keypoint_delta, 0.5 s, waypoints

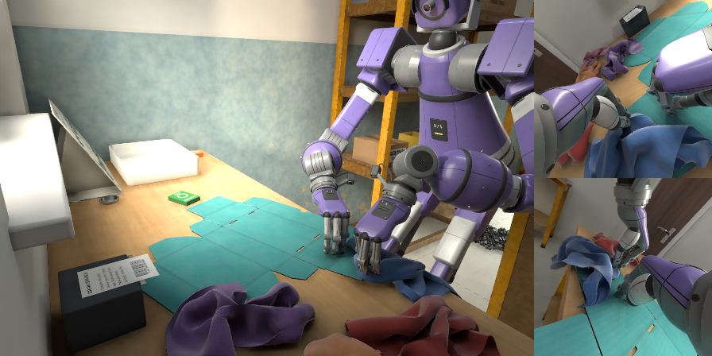R 168 400 675, 3 94 -35, 7 -35 -93, 0, tips 14 54 120, 23 47 124, 3 52 125, -13 51 122. L 209 385 593, -1 100 0, 75 1 66, 1, tips 15 -38 126, 21 -51 126, 4 -57 126, -13 -48 122. Base. Camera 1155, 1 33 94, 100 -2 0

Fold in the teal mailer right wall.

R499523502498503511498505510t505518490i496486493m502490496r500500500 L499502499497500498504500504t504465483i497522490m501511495r500500500 B500500500
